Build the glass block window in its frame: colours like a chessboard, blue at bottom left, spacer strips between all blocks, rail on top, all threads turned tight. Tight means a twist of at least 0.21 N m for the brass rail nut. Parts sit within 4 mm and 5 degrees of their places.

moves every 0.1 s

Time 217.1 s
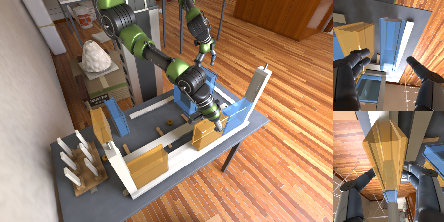C548 R542641355526595520446497584044t500470645i512531646m488531646e455560411 L551636452506599487581503558082t500550645i512451646m488451647e520553531

hold
hold
R498503502t500516496i500487497m500486497 L500511501t500495500i500504500m500504500
R498504502t500506499i500495499m500495499 L500522501501499499500t500487500i500512500m500512500
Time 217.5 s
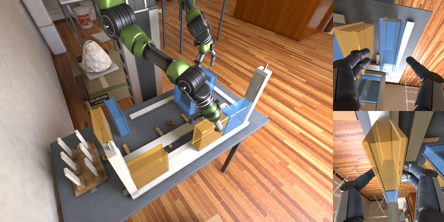C548 R542641355526595520446497584045t500469645i512531646m488531646e455559411 L551638453506599487581503558077t500547645i512453646m488453647e520554530

R498503502t500499500i500501500m500501500 L499530501t500487500i500512500m500512500
R498500502t500498500i500502500m500502500 L499529501t500488500i500512500m500512500
R498491502t500498500i500504500m500504500 L499521501500500500500t500489500i500512500m500512500
R499480501500500500500t500497500i500505500m500505500 L500512500t500496500i500503500m500503500
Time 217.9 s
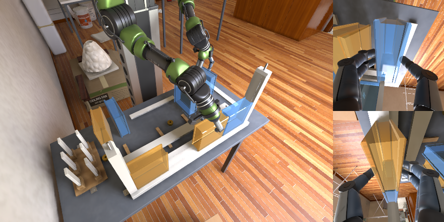C548 R542640355526595520446497584051t500465645i512533646m488534646e455560411 L551646453507599488581502558048t500533645i512468647m488468647e521555527

R499473501t500493500i500507500m500507500 Lt500487497i500510498m500510498
R499472501t500493500 L499502501t500477493i500517496m500517496
R499480501t500495500 Lt500471490i500523494m500523494
Lt500473490i500521494m500521494
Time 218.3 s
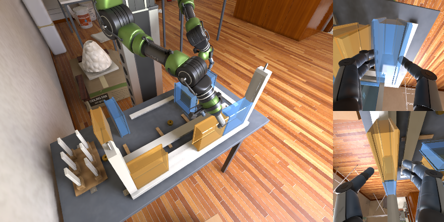C548 R542632355526595520446497584063t500459645i512539646m488539646e453560413 L551647453506599488581502558044t500530644i512469646m488469646e521555526

Lt500472490i500522494m500522494
R499498500 Lt500474491i500521494m500521494
Li500521495
Lt500475492i500520495m500520495
R496496500500501500500t500509500i500492500m500492500 L499496500
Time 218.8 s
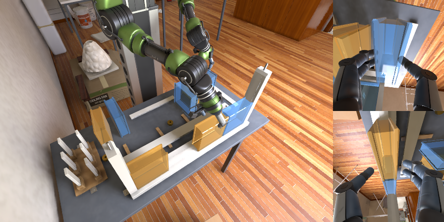C548 R542632355526595520446497584064t500459645i512539646m488539646e453560413 L551647453506599488581502558044t500530644i512469646m488469646e521555526

R491489499500504501500t500512500i500488500m500488500 L500488499500502500500
R479484496500509502500t500512500i500488500m500488500 L503480494500506500500
R463481492500514504500t500502500i500498500m500498500 L508472485500513499500
R447483489500519505500t500512497i500491498m500491498 L512470475500519498500t500477493i500520495
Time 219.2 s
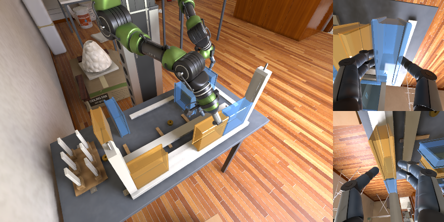C548 R537628354525595518453496588041t500470645i512528646m488529647e449562415 L552643451505599488584502554044t500530644i512469646m488469647e520555527

R436488487500521506500t500504500i500496500m500496500 L514469466500523498500
R431493486501522506500t500503501 L515474459500524498500m500520495
R429497485501523506500t500507499i500494499m500494499 L515479454500525498500i500519495m500519495
R428499484501523506500t500499500i500501500m500500501 L514484451500525498500t500477493
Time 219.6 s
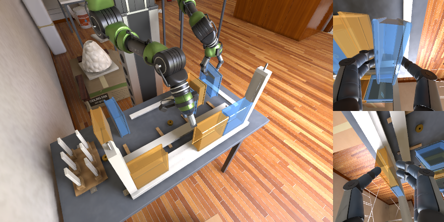C548 R516625348523596513476493597030t500476645i512523646m488523646e440563422 L558636439503599487596501530044t500530645i512469646m488469647e519557521

R428501485501523506500t500498501i500501501 L511487449500525498500t500478493
R427501486501522506500 L507490449500525498500
R427502486501522506500m500501500 L502492448500525498500
R427502485501522506500 L496493448500525499500
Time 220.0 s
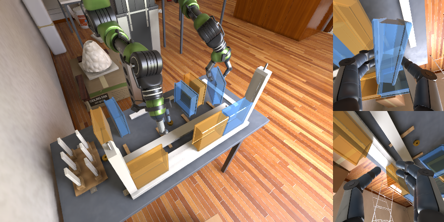C548 R493625342520598508501491600033t500474646i512524647m488524647e435564428 L561634422501599487600499502044t500530644i512469646m488469647e521561511

R427503485501523506500 L489494448500526499500
R428504484501523506500 L482494448500526500500
R429504482501522506500 L475494449501525500500
R430504479501522505500 L467494451501525501500
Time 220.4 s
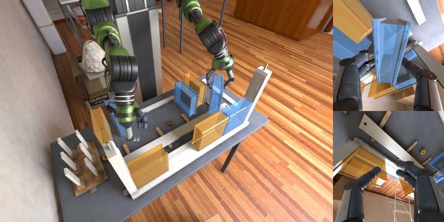C548 R470626336516599505527491596033t500474646i512524647m488524647e433564430 L557633405498599488596499473044t500530644i512469646m488469647e525563500

R430504476501521505500 L459494452501525501500
R431504474501521505500 L452494453501525501500
R431504473501521506500 L447494454500524501500
R432503471501521505500 L444494455500523502500
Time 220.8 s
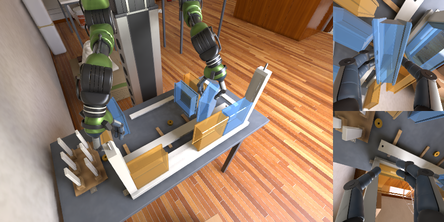C548 R447628327512599503550491586033t500474646i512524647m488524647e434564425 L543632388494599491585500447044t500530644i512469646m488469647e527564488

R432503471501521505500 L443494456500521502500
R433504471501522505500 L442494456499519502500
R434505471501522505500 L441494457499517502500
R438507474501521505500 L442496457499515502500
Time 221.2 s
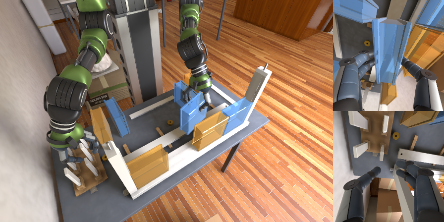C548 R426630316508600502570493571033t500474646i512524647m488524647e433563414 L525632373491599493571502429044t500530644i512469646m488469647e526563475

R446510477501519504500 L443498456499515502500
R458511483500516503500 L449501456499514501500
R471510489500512503500 L456504460499512501500
R483507495500508502500 L466504467500510501500
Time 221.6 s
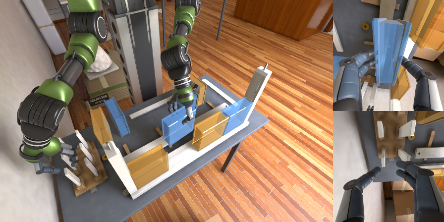C548 R410634309505600502582495557033t500474646i512524647m488524647e431560402 L508634358488599494559502419044t500530644i512469646m488469647e521559458

R492505499 L475503476500507501500
R497502501500502501500 L485501485500505501500
R500500501 L492500494
hold
